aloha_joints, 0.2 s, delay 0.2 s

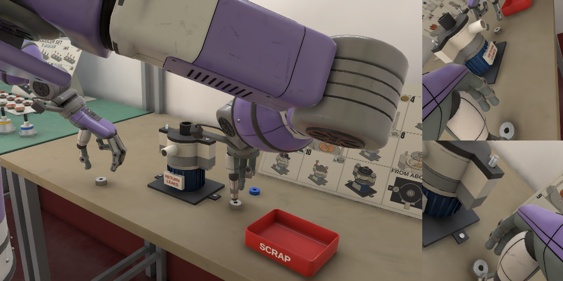R joints 72 53 -91 107 36 -44 49, 459 -148 48, 0 0 -100, 91 42 0, 35, tips 15 22 124, 24 72 125, 6 72 125, -10 40 66. L joints 93 66 -120 120 51 -23 19, 351 172 54, 0 0 -100, -59 81 0, 48, tips 15 -15 124, 24 -78 126, 6 -78 125, -10 -40 66. Torso joints 520. Base. Camera -167 -525 416, 77 55 -33, 59 -81 3
[1.615, 1.152, -2.097, 2.100, 0.895, -0.408, 0.331, 0.50, 0.015, -0.015, 0.124, 0.024, -0.078, 0.126, 0.006, -0.078, 0.125, -0.010, -0.040, 0.066, 1.264, 0.921, -1.581, 1.873, 0.635, -0.774, 0.856, 0.36, 0.015, 0.022, 0.124, 0.024, 0.072, 0.125, 0.006, 0.072, 0.125, -0.010, 0.040, 0.066, 0.520, 0.000, 0.000, 0.000]

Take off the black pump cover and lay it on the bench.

[1.744, 1.150, -1.960, 2.263, 0.921, -0.682, 0.594, 0.50, 0.015, -0.016, 0.124, 0.024, -0.078, 0.126, 0.006, -0.078, 0.125, -0.010, -0.041, 0.066, 1.388, 0.979, -1.547, 1.993, 0.792, -0.891, 0.803, 0.36, 0.015, 0.023, 0.124, 0.024, 0.072, 0.125, 0.006, 0.072, 0.125, -0.010, 0.040, 0.065, 0.521, 0.000, 0.000, 0.000]
